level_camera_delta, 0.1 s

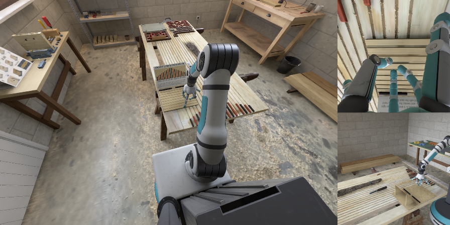R 168 727 643, 2 100 2, -76 0 65, 20, tips 0 -18 146, 111 -36 131, 11 15 147, -11 15 147, -113 -37 129. Base. Head -15 56. Camera 1538, 0 83 56, 100 0 0

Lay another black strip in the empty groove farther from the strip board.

R493498535500519501501t500500500i502499498m500500501r500500500l500499499 B500500500 E501500
